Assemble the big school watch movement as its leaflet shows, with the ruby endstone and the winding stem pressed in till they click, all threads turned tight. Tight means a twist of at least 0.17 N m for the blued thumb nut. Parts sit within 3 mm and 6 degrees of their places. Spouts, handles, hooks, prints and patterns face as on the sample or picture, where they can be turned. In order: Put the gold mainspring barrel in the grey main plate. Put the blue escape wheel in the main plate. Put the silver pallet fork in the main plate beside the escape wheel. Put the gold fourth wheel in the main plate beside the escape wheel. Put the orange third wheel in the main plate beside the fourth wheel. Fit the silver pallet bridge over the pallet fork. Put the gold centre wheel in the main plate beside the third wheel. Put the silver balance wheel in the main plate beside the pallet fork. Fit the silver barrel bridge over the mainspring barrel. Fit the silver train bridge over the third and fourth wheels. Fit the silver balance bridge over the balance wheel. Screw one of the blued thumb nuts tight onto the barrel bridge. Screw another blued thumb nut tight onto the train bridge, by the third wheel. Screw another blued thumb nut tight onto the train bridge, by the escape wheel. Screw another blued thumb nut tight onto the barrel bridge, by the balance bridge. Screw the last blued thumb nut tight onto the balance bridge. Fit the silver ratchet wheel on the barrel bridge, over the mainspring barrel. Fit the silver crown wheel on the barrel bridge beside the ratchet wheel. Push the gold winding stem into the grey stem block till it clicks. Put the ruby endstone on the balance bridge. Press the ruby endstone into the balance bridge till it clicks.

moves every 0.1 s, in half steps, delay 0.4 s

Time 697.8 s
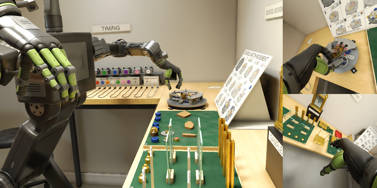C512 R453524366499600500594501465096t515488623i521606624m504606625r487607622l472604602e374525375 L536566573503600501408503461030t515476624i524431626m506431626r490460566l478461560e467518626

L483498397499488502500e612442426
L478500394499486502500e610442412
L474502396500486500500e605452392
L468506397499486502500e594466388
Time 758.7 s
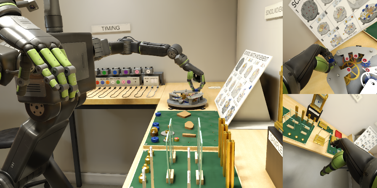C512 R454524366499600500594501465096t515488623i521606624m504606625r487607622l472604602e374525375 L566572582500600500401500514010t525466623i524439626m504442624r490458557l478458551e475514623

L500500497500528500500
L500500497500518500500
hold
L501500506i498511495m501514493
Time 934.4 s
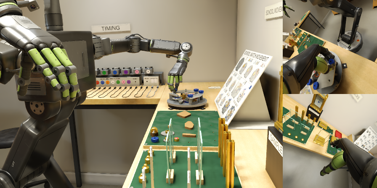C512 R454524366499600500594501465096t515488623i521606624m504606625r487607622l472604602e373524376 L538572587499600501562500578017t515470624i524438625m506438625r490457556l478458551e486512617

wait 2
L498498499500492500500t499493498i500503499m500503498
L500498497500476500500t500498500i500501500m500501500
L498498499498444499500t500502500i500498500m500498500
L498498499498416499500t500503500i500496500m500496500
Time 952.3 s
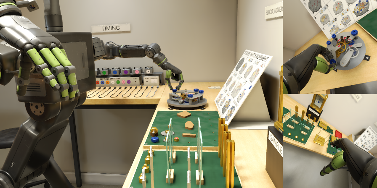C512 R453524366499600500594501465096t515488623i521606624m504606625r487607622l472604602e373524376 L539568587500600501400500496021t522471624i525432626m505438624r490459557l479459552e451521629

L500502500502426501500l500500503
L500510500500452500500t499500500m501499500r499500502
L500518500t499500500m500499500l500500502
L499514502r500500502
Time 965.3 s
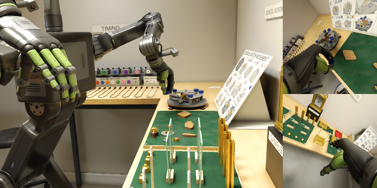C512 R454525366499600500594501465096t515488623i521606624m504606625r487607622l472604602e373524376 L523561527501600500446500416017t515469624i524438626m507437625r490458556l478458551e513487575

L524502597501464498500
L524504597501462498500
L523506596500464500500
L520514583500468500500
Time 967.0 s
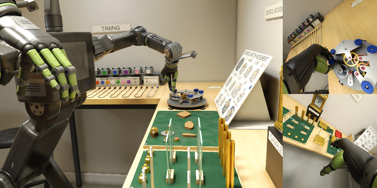C512 R454524366499600500594501465096t515488623i521606624m504606625r487607622l472604602e373524376 L535568575501600501508501400017t515469624i524438626m506437625r490458556l478458551e495502609

L499508502
L499506502
hold
hold
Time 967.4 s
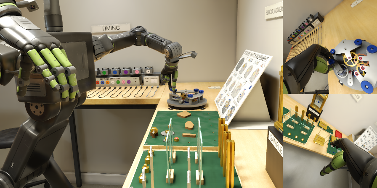C512 R454524366499600500594501465096t515488623i521606624m504606625r487607622l472604602e373524376 L536569575501600501508501400017t516470624i524438626m506437624r490458556l478458551e495502609

hold
L497500500
Lt500492498
L499500502
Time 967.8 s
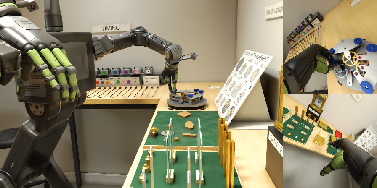C512 R454524366499600500594501465096t515488623i521606624m504606625r487607622l472604602e373524376 L536570575501600501508501400017t516470624i524438626m506437624r490458556l478458551e495502609

hold
hold
hold
L500498500500518500500t500491498
L500498500500542500500
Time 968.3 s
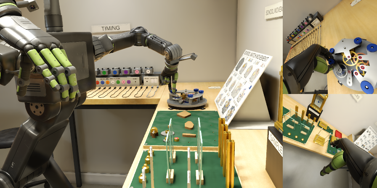C512 R454524366499600500594501465096t515488623i521606624m504606625r487607622l472604602e373524376 L535570575501600501508501400017t515470624i524438626m506437624r490458556l478458551e495502609

L497498500498568499500
L497500500498588499500t501491498i499506498
L497498500500596500500
L497498500501598498500
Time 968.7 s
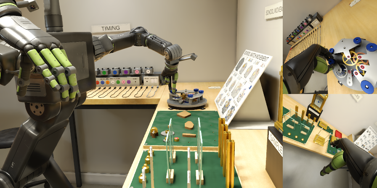C512 R454524366499600500594501465096t515488623i521606624m504606625r487607622l472604602e373524376 L536570575500600501503501400017t515470624i524438626m506437624r490458556l478458551e495502609

L497498500501598498500
L499498502500598500500
L499498502500596500500
L499498502498594499500
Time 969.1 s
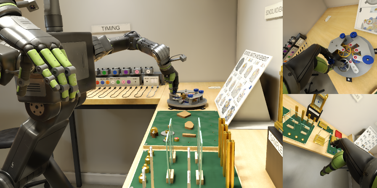C512 R454524366499600500594501465096t515488623i521606624m504606625r487607622l472604602e373524376 L535570575500600500446500416017t515469624i524438626m506437624r490458556l478458551e483509619

L499498502498590499500
L499498502498588499500
L499498502498584499500
L499498502498580499500e496502499
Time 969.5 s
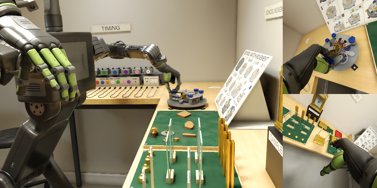C512 R453524366499600500594501465096t515488623i521606624m504606625r487607622l472604602e373524376 L535570575500600501404500473017t515469624i524438626m506437624r490458556l478458551e461522627

L502498501500576500500
L502498501499574502500
L500498500499574502500
L500498500499576502500
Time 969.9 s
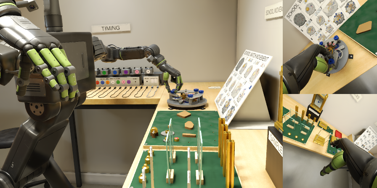C512 R453524366499600500594501465096t515488623i521606624m504606625r487607622l472604602e373524376 L535571575500600502408499538017t515469624i524438626m506437625r490458556l478458551e451525629

L500498500499578502500
L500498500499584502500
L500498500500588500500t499491497
L500498500500592500500
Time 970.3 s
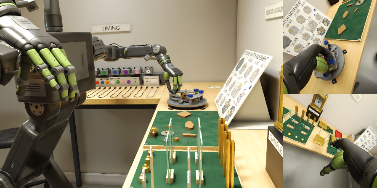C512 R453524366499600500594501465096t515488623i521606624m504606625r487607622l472604602e373524376 L535571575500600502443499582017t516469624i524438626m506437624r490458556l478458551e455523629

L500498500500594500500
L500498500500596500500
L500498500501598498500
L498496499501592498500
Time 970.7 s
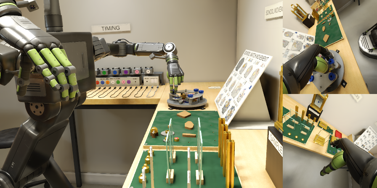C512 R454524366499600500594501465096t515488623i521606624m504606625r487607622l472604602e373524376 L534571576500600501501499600017t515469624i524438626m506437624r490458556l478458551e469517626

L498496499500558500500e537482471
hold
hold
hold
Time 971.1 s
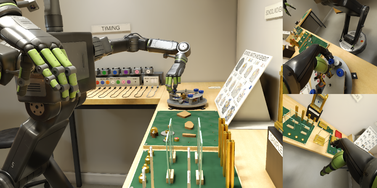C512 R454524366499600500594501465096t515488623i521606624m504606625r487607622l472604602e373524376 L535571576500600501567499574017t514469624i524438625m506437624r490458556l478458551e486510617

L498498499500490500500t500495499i500503499m500501500
L498498499500476500500t501500500i500499500m500501500
L498496499500444500500t500502500i500498500m500498500
L498498499500416500500t500502500i500497500m500497500
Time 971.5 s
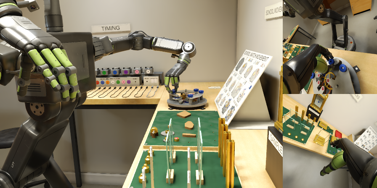C512 R454524366499600500594501465096t515488623i521606624m504606625r487607622l472604602e374524376 L535571576499600501583500555017t514470624i524438625m506437624r490458556l478458551e491508613

L497498503500402500500
L497498503500402500500m500500499
L497498500498404499500i500498500m500501500r500501501l500501501
L498498499498406499500m500500501r500503503l500502504e414538530
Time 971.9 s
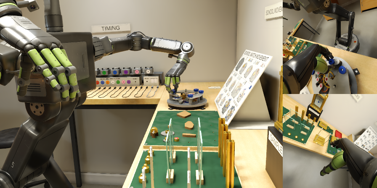C512 R454524366499600500594501465096t515488623i521606624m504606625r487607622l472604602e373524376 L535571575499600501570499572019t514471624i524437626m506437625r490458556l478458551e487509616

L498498499500412500500t501500500r500502506l500501503
L498498499499416502500m501499500l501501505
L500500500499420502500m501499500r500500503e446520510
L500498500500424500500r500500502l501501504
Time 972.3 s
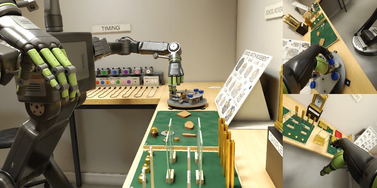C512 R454524366499600500594501465096t515488623i521606624m504606625r487607622l472604602e373524375 L535571575499600501504499600022t514472624i524435625m506435624r490458556l478459551e470516625

L500498500500424500500r500500502l500500502
L500500500500422500500r500500502l500500502e477506502
L500500500499420502500r500500502
L500498500500416500500r500500502
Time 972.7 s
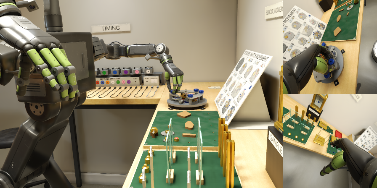C512 R453524366499600500594501465096t515488623i521606624m504606625r487607622l472604602e373524376 L535571575499600501444499583023t515472624i524434625m506434625r490460562l479460557e456522629

L500500500500412500500e529494496
L503500500500410500500
L503498500500406500500
L503498500500402500500
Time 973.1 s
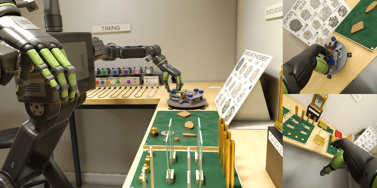C512 R453524366499600500594501465096t515488623i521606624m504606625r487607622l472604602e373524376 L535571575500600501408499538024t515472624i524434625m507434625r490460564l479461559e451523629

L503500500500398500500
L502500501500398503500
L502500501500398503500
L500500500500398503500e589466441
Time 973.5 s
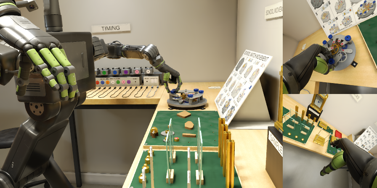C512 R453524366499600500594501465096t515488623i521606624m504606625r487607622l472604602e373524376 L535570575501600500407501463024t515472624i524434625m507433625r490460566l479461559e466517626

L499500502500398503500
L499496502502402501500
L497498500500434503500
hold
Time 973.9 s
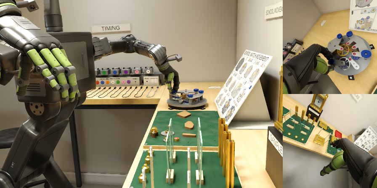C512 R454524366499600500594501465096t515488623i521606624m504606625r487607622l472604602e374525375 L535571575502600500457501410024t515472624i524434625m507433625r490460566l479461559e487510616

L499498502500496500500
hold
hold
Lt500495500i499505500m500505500
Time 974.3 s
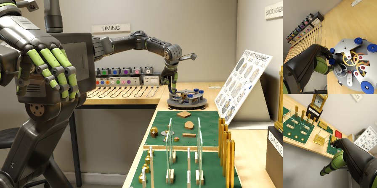C512 R454524366499600500594501465096t515488623i521606624m504606625r487607622l472604602e374525375 L535570575501600501513501401024t515472624i524434625m507433625r490460566l479461559e495508610

L500500500498502499500
L499500502498508499500t500495500i500505500m500505500
L499498502500520500500t500498500i500501500m500501500
L499498502500552500500t501494498i500503499m500502499r500500499l500500499
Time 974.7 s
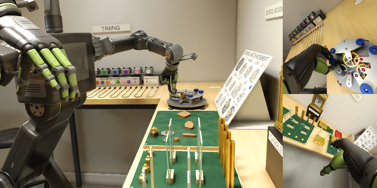C512 R454524366499600500594501465096t515488623i521606624m504606625r487607622l472604602e374525375 L535570575501600501513501401024t515472624i524434625m507434625r490460566l479461559e495507609

L499500502500584500500t501489497i499505498m499504498r500500497l500500497e454508537
L499500502500598500500l501500497
L499500502500602500500t500489497i499506498m500505498r500500497
L499500502500602500500r500500497l501499498
